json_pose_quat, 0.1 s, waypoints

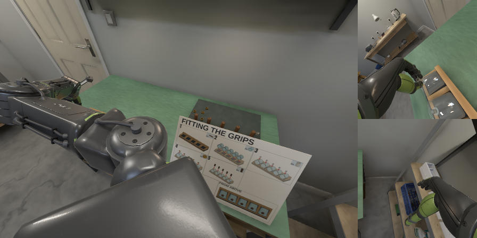R 504 -189 506, 0 0 -100, 100 0 0, 96, tips 15 -12 123, 21 106 124, 4 106 125, -13 107 122, -28 104 102. L -236 819 119, -3 5 -100, 64 -77 -5, 4, tips 15 -36 124, 23 -55 125, 6 -55 125, -10 -43 56, -22 -42 51. Base. Head 66 46. Camera 52 76 615, 28 63 -72, 91 -41 0
{"right": {"position": [0.504, -0.189, 0.506], "rotation": [0.000, -0.707, -0.707, 0.001], "gripper": 0.096, "thumb": [0.015, -0.012, 0.123], "index": [0.021, 0.106, 0.124], "middle": [0.004, 0.106, 0.125], "ring": [-0.013, 0.107, 0.122], "little": [-0.028, 0.104, 0.102]}, "left": {"position": [-0.236, 0.819, 0.119], "rotation": [0.027, -0.941, -0.338, 0.005], "gripper": 0.004, "thumb": [0.015, -0.036, 0.124], "index": [0.023, -0.055, 0.125], "middle": [0.006, -0.055, 0.125], "ring": [-0.010, -0.043, 0.056], "little": [-0.022, -0.042, 0.051]}, "base": [0.000, 0.000, 0.000], "head": [1.152, 0.804]}

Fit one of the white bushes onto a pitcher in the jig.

{"left": {"position": [-0.237, 0.819, 0.115], "rotation": [0.022, -0.941, -0.338, 0.002], "gripper": 0.000, "thumb": [0.016, -0.044, 0.122], "index": [0.023, -0.052, 0.124], "middle": [0.006, -0.051, 0.124], "ring": [-0.011, -0.043, 0.057]}, "head": [1.150, 0.803]}
